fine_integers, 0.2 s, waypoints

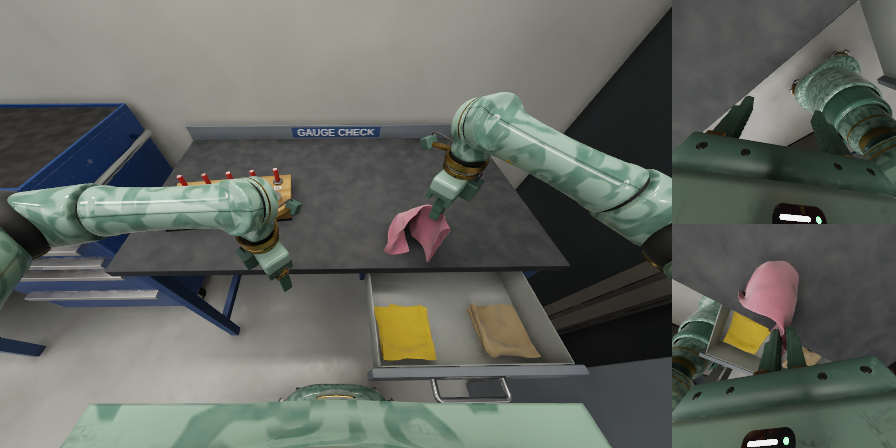R 485 -230 958, 0 0 -100, 70 -71 0, 9. L 372 132 896, 0 0 -100, -77 -64 0, 80. Base. Head 0 52. Camera 151 0 1343, 62 0 -79, 0 -100 0
48517,-22982,95836,-29037,-11949,-48,872,37239,13151,89574,-28391,13409,34,8033,0,0,0,-10,9060

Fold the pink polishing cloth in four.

47041,-24633,95807,-28275,-13698,37,582,37235,13146,89562,-28387,13406,39,8033,-1,3,0,-17,9058
